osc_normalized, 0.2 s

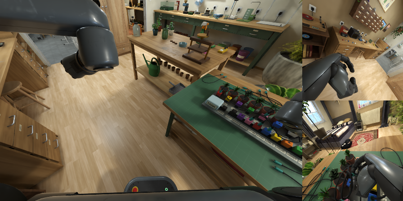R 358 -654 118, 62 -47 -62, -71 -67 -21, 0, tips 15 37 106, 25 57 110, 6 45 64, -14 43 56. L 507 242 344, 90 19 -40, 31 -91 27, 5, tips 17 -31 108, 25 -61 109, 6 -44 75, -13 -40 66. Base. Head -1 47. Camera 129 -2 527, 68 -2 -74, -3 -100 0

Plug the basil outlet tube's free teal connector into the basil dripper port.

[0.031, -0.045, -0.082, -0.035, 0.014, 0.128, 1.00, 0.000, 0.000, 0.000, 0.000, 0.000, 0.000, 0.000, 0.000, 0.000, 0.000, 0.000, 0.000, 0.000, 0.000, 0.000, 0.000, 0.000, 0.000, 0.91, 0.000, 0.000, 0.000, 0.000, 0.000, 0.000, 0.000, 0.000, 0.000, 0.000, 0.000, 0.000, 0.000, 0.000, 0.000, 0.000, 0.000]
